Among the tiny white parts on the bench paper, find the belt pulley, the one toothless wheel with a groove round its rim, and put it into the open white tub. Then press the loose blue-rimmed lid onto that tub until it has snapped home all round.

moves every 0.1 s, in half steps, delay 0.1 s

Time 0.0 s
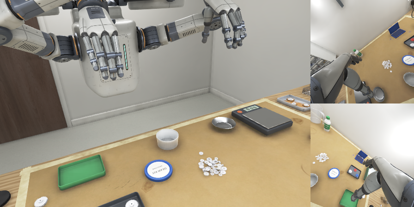C525 R470530372500600500541500409096t515488623i521606624m504606625r487607622l472604602e395504386 L542524404500600499459501591096t515512623i521394624m504394625r487393622l472396602e558513478

hold
Rm500498500
Ri498500500m500481499r500489501l500498501
Ri496500500m500456485r500458494l502476507
Ri495500500m502446462r502437467l506446496
Rm502461457r503451448l507440468
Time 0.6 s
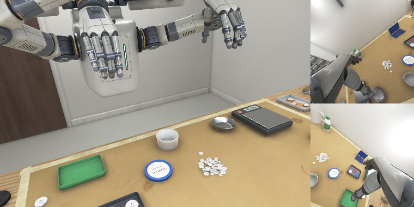C525 R470530372500600500541500409091t515488623i519605624m504582622r487588622l472597606e395504386 L542524404500600499459501591096t515512623i521394624m504394625r487393622l472396602e558513478

Ri498500500m502484471r502479458l505464455
Rl501490466
Rm500499494l500501485
Rt500501500i500499500m500500495r500501495
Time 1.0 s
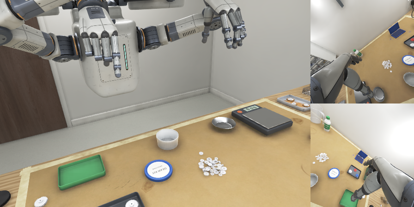C525 R470530372500600500541500409072t515488623i515605624m506544579r490539571l479538566e395504386 L542524404500600499459501591096t515512623i521394624m504394625r487393622l472396602e558513478

R506506501500496500500t500512501i500489501l501501497
R518518504500488500500t500515501i500487501
R530530507500480500500t500513498i500485494l500500499
R540540509500474500500t500511492i500486486
